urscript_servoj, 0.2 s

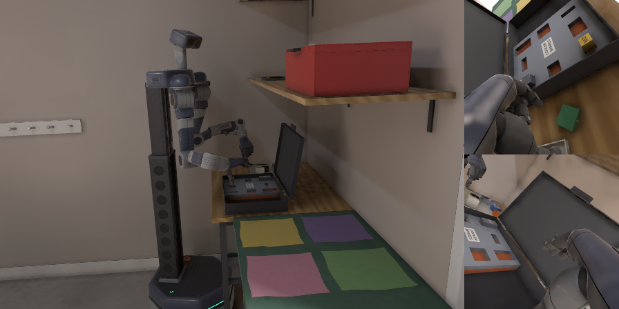R joints 57 9 1 89 70 -115 -92, 354 -302 203, 29 44 -85, 47 70 53, 96, tips 15 -12 123, 21 106 124, 4 106 125, -13 107 122, -28 104 102. L joints -54 -13 80 101 51 -96 -90, 334 261 126, 6 0 -100, -35 94 -2, 39, tips 15 -10 124, 15 -84 126, 6 -44 74, -10 -40 66, -21 -39 59. Torso joints 740. Base. Camera 544 -1938 721, -13 96 -25, 99 12 -4
servoj([0.9951, 0.1510, 0.0142, 1.5457, 1.2236, -2.0081, -1.6015]) # right
rq_move(0) # right
set_thumb([0.015, -0.012, 0.123]) # right
set_index([0.021, 0.106, 0.124]) # right
set_middle([0.004, 0.106, 0.125]) # right
set_ring([-0.013, 0.107, 0.122]) # right
set_little([-0.028, 0.104, 0.102]) # right
servoj([-0.9414, -0.2255, 1.4022, 1.7602, 0.8971, -1.6745, -1.5666]) # left
rq_move(151) # left
set_thumb([0.015, -0.010, 0.124]) # left
set_index([0.015, -0.084, 0.126]) # left
set_middle([0.006, -0.044, 0.074]) # left
set_ring([-0.010, -0.040, 0.066]) # left
set_little([-0.021, -0.039, 0.059]) # left
set_torso([0.740])
set_base([0.000, 0.000, 0.0000])

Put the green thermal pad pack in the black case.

servoj([-0.8646, -0.2695, 1.2991, 1.7608, 0.9640, -1.6368, -1.6911]) # left
rq_move(160) # left
set_thumb([0.015, -0.011, 0.124]) # left
set_index([0.015, -0.082, 0.126]) # left
set_middle([0.007, -0.044, 0.074]) # left
set_little([-0.021, -0.039, 0.060]) # left
set_base([0.000, 0.000, 0.0003])
